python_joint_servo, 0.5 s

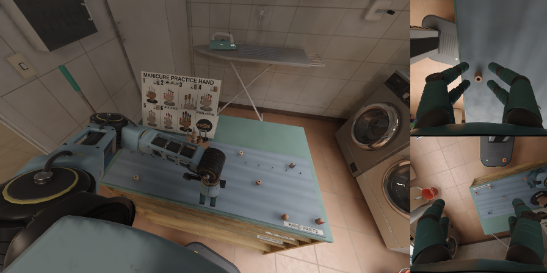R joints 0 133 35 114 -37 96 131, 333 -241 456, 0 0 -100, 0 100 0, 112, tips 19 -66 131, 19 66 131, -19 66 131, -19 -66 131. L joints 59 47 -91 128 -121 85 98, 317 124 53, 0 0 -100, 96 28 0, 32, tips 19 24 131, 19 -24 131, -19 -24 131, -19 24 131. Torso joints 754. Base. Head 29 49. Camera 121 37 631, 58 31 -75, 48 -88 0
right.servo_j([0.000, 2.326, 0.608, 1.983, -0.644, 1.677, 2.284])
right.gripper.move(0.112)
right.move_thumb(0.019, -0.066, 0.131)
right.move_index(0.019, 0.066, 0.131)
right.move_middle(-0.019, 0.066, 0.131)
right.move_ring(-0.019, -0.066, 0.131)
left.servo_j([1.033, 0.829, -1.580, 2.227, -2.112, 1.476, 1.715])
left.gripper.move(0.032)
left.move_thumb(0.019, 0.024, 0.131)
left.move_index(0.019, -0.024, 0.131)
left.move_middle(-0.019, -0.024, 0.131)
left.move_ring(-0.019, 0.024, 0.131)
torso.move(0.754)
base.move(0.000, 0.000, 0.000)
head.move(0.499, 0.853)

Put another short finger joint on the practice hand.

left.servo_j([0.992, 0.817, -1.610, 2.180, -2.170, 1.429, 1.702])
left.move_thumb(0.019, 0.025, 0.131)
left.move_ring(-0.019, 0.025, 0.132)
